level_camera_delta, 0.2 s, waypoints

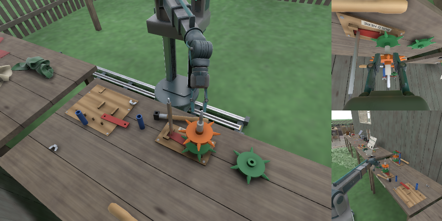R 92 563 479, -7 73 -68, 100 0 -10, 32. Base. Camera 1465, -6 76 64, 100 7 0

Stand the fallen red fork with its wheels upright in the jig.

R498505475500504500500 B500500500
